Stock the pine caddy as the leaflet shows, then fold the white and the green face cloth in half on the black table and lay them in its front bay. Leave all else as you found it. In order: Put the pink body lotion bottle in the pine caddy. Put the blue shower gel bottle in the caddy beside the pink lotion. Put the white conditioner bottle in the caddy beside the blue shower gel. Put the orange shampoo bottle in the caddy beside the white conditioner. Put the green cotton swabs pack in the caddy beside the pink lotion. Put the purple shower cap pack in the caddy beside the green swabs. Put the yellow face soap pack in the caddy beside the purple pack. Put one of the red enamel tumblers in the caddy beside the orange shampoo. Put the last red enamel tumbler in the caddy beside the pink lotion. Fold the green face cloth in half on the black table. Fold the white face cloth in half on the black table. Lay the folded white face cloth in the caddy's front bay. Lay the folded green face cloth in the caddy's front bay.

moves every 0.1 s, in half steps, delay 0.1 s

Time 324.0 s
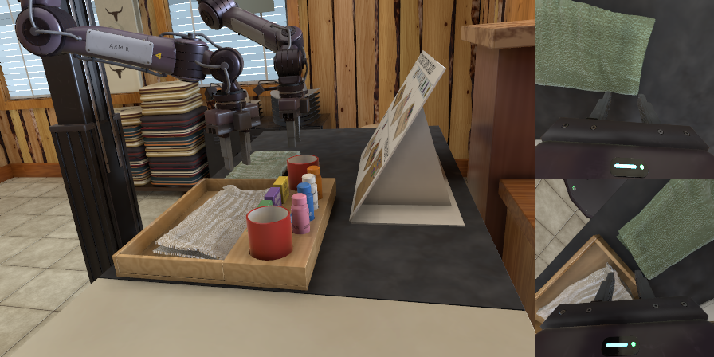C520 R478568474500600500576500565036e391489474 L512574534500600500525500597047e464480591

hold
hold
R503500503500496500503 L498500499
R507500505500492500500 L498502499
R512500507500488500500 L498504499
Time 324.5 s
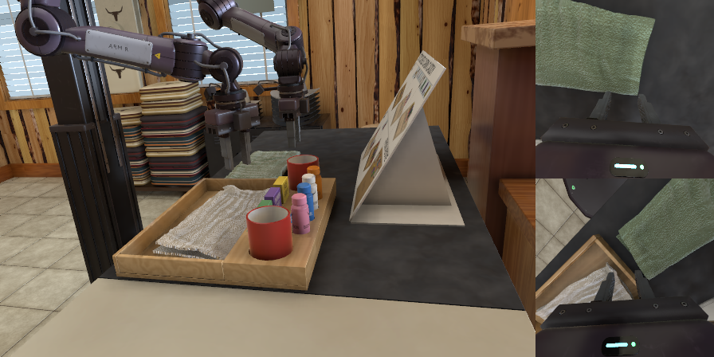C520 R479568474500600500575500566036e391489474 L512574534500600500526500597047e464480591

R516502508500484500505 L498504499
R522504511500480500500 L497504501
R525504512500476500500 L497502501
R527504513500474500500 L497504501
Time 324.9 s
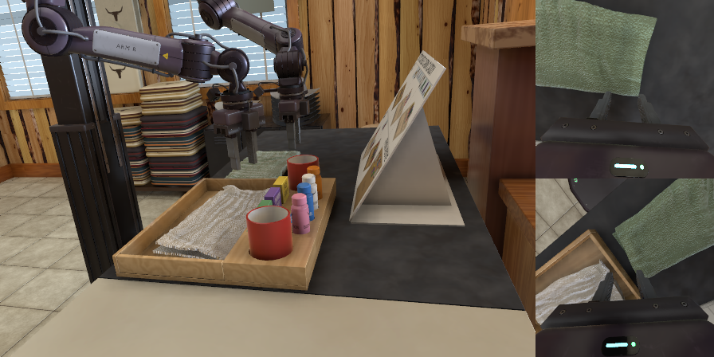C520 R482569476500600500567500574041e395489473 L512575534500600500526500597047e464480591

R527504513500474500500 L496504499
R526504515500474500500 L496504499
R526502515500474500503 L498504499
R526502515500474500500 L497506501
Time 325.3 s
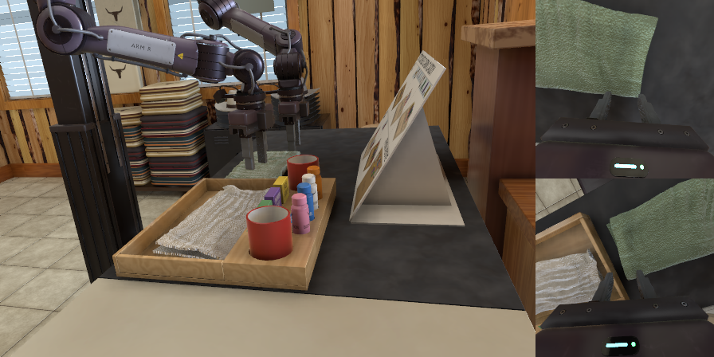C520 R489570479500600500551500586041e402489472 L512576534500600500525500597047e464480590

R527504513501474498504 L497508501
R523506511501476498500 L498508499
R518508509500482500500 L498508499
R512514507500486500500 L496508499
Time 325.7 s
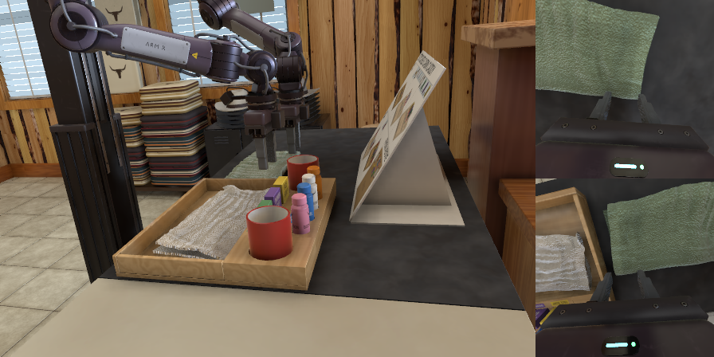C520 R495571482500600500531500595045e411488471 L512579534500600500526500597047e464480589

R509518506500490500500 L497508501
R503524503 L497508501
R500528500 L498508499
R498528499 L498508499
